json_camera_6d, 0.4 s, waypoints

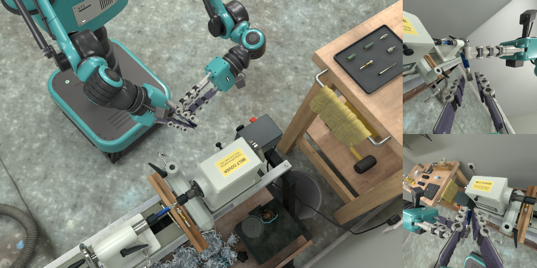R -31 -28 1033, 70 29 65, -54 81 22, 10. L -43 -66 1083, -72 70 -6, -39 -47 -79, 27. Camera 1198, 5 -40 -91
{"right": {"position": [-0.031, -0.028, 1.033], "rotation": [0.466, 0.510, -0.723, -0.542, 0.811, 0.222], "gripper": 0.010}, "left": {"position": [-0.043, -0.066, 1.083], "rotation": [0.581, 0.546, -0.604, -0.388, -0.467, -0.795], "gripper": 0.027}}

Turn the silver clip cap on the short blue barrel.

{"right": {"position": [-0.031, -0.028, 1.034], "rotation": [0.466, 0.510, -0.723, -0.542, 0.810, 0.222], "gripper": 0.000}, "left": {"position": [-0.045, -0.064, 1.082], "rotation": [0.581, 0.545, -0.604, -0.388, -0.467, -0.794], "gripper": 0.000}}
